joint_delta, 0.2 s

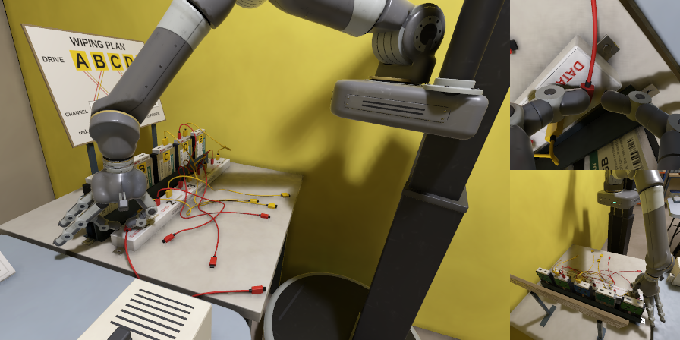R joints -49 73 4 70 -30 38 -6, 506 505 47, 15 -1 -99, 46 88 6, 10, tips 0 -17 157, 30 125 157, 0 16 160, -30 124 157. Torso joints 864. Base. Camera -53 755 454, 52 -76 -39, -80 -59 8

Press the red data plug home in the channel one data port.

R500503499499500498501503t500497502i500500500m500500499r500500500 B500500500
